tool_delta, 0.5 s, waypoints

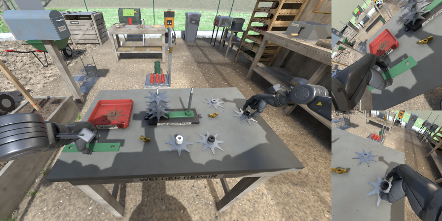R 406 424 466, -34 94 1, 4 0 100, 27, tips 15 18 124, 15 76 125, 6 44 73, -10 40 63, -21 39 57. L -255 389 249, 0 100 0, 5 0 -100, 25, tips 15 -26 125, 24 -66 126, 6 -66 125, -10 -43 56, -22 -42 51. Base. Head -3 34. Camera 452, 0 67 75, 100 -1 0

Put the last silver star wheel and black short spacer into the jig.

R497498509500500500492t500505500i500494500m500500502r500500502l500500502 L500500499500500500485t503480494i499512496m500507497r500501500l500500500 B500500500 E499500
